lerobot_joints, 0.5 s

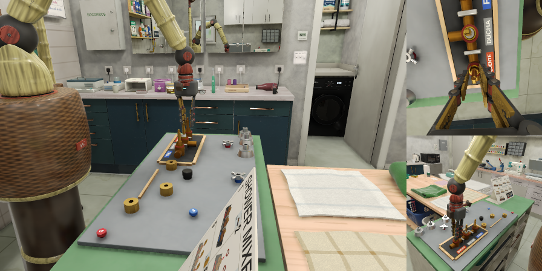R joints -27 33 27 91 -1 28 -58, 545 265 984, 1 0 -100, -100 7 -1, 23. Torso joints 411. Base. Camera 778 -817 1307, -14 93 -33, 99 14 -2
{"j1.pos": -27.4, "j2.pos": 32.9, "j3.pos": 27.0, "j4.pos": 91.4, "j5.pos": -0.7, "j6.pos": 28.3, "j7.pos": -57.7, "grip.pos": 17, "t1.pos": 411.5, "forward.pos": 0.0, "left.pos": 0.0, "turn_left.pos": 0.0}

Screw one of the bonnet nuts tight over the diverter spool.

{"j1.pos": -27.2, "j2.pos": 32.4, "j3.pos": 27.0, "j4.pos": 91.7, "j5.pos": -0.7, "j6.pos": 28.4, "j7.pos": -57.9, "grip.pos": 17, "t1.pos": 411.5, "forward.pos": 0.1, "left.pos": 0.0, "turn_left.pos": 0.0}
